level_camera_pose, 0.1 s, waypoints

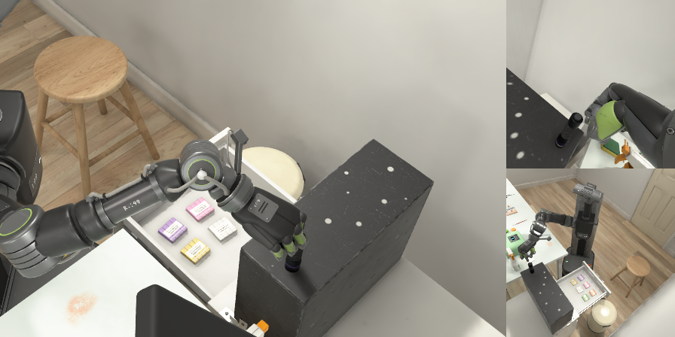R 133 967 635, 36 93 7, 79 -26 -56, 0, tips 23 45 77, 21 53 110, 6 50 71, -12 46 64, -27 44 58. Camera 1497, 5 78 63, 100 -7 0
R533742409536593507579474444000t500500500i500500500m500500500r500500500l500500500

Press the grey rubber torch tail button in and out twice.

R536742408537593506578473444000t500501499
